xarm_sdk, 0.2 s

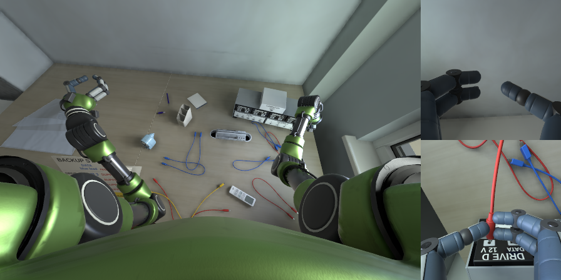R 559 -549 893, 4 -4 -100, 26 97 -3, 3, tips 0 -10 127, 12 11 131, -12 10 130. L 542 431 1280, 99 -10 13, 9 99 11, 25, tips 0 21 129, 12 -21 131, -12 -20 131. Base. Head 0 62. Camera 99 -1 1626, 47 0 -88, 0 -100 0
right.set_servo_cartesian([559.0, -549.1, 893.4, -178.3, 3.0, 165.1])
right.set_gripper_position(20)
right.move_thumb(0.0, -10.0, 126.9)
right.move_index(11.5, 10.6, 130.8)
right.move_middle(-11.5, 9.5, 130.4)
left.set_servo_cartesian([542.5, 430.9, 1280.4, 41.7, 80.2, 36.4])
left.set_gripper_position(167)
left.move_thumb(0.0, 21.4, 129.2)
left.move_index(11.5, -20.7, 131.0)
left.move_middle(-11.5, -20.3, 131.1)
base.move(0.0, 0.0, 0.0)
head.move(0.0, 61.9)

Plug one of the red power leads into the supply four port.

right.set_servo_cartesian([564.7, -548.8, 840.3, -179.8, 3.0, 165.2])
right.set_gripper_position(0)
right.move_thumb(0.0, 2.2, 118.6)
right.move_index(11.5, -0.9, 124.3)
right.move_middle(-11.5, -2.4, 123.4)
left.set_servo_cartesian([542.1, 431.1, 1280.6, 41.4, 80.3, 36.1])
left.move_thumb(0.0, 21.3, 129.2)
left.move_index(11.5, -20.9, 131.1)
left.move_middle(-11.5, -20.5, 131.2)
head.move(-0.1, 61.9)
